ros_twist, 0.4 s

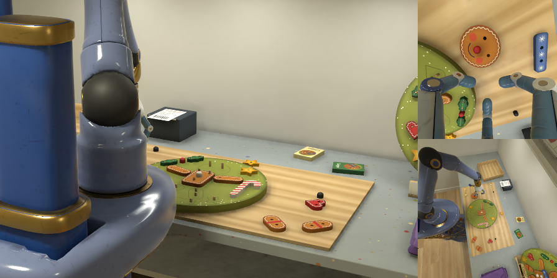R 464 216 70, 0 0 -100, 84 55 0, 44, tips 0 -30 132, 26 15 132, -26 15 132. Base. Camera -1008 -715 650, 86 41 -30, 43 -90 2

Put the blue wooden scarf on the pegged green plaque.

twist: {linear: {x: 0.020, y: 0.214, z: -0.003}, angular: {x: 0.01, y: -0.01, z: -0.45}}
gripper: {position: 0.044}
thumb: {thumb_x: 0.000, thumb_y: 0.000, thumb_z: 0.000}
index: {index_x: 0.000, index_y: 0.000, index_z: 0.000}
middle: {middle_x: 0.000, middle_y: 0.000, middle_z: 0.000}
cmd_vel: {linear: {x: 0.000, y: 0.000}, angular: {z: 0.000}}
